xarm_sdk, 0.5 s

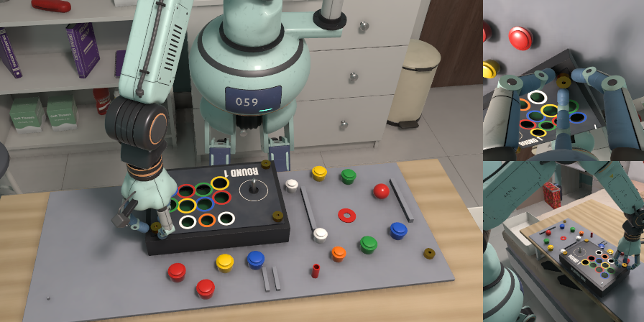R 487 -216 858, 1 0 -100, -82 -57 0, 27, tips 0 -22 147, 18 11 146, -19 10 147. Base. Camera 1059 -87 1583, -71 4 -70, 5 100 1
arm.set_servo_cartesian([487.3, -215.6, 858.2, -179.8, -0.5, -55.1])
arm.set_gripper_position(160)
arm.move_thumb(0.0, -21.7, 146.5)
arm.move_index(18.3, 10.6, 146.5)
arm.move_middle(-18.6, 10.3, 146.6)
base.move(0.0, 0.0, 0.0)

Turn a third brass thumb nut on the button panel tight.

arm.set_servo_cartesian([487.4, -216.3, 857.9, -180.1, -0.4, 9.1])
arm.set_gripper_position(174)
arm.move_thumb(0.0, -22.3, 146.5)
arm.move_index(19.6, 11.1, 146.8)
arm.move_middle(-19.7, 10.9, 146.6)
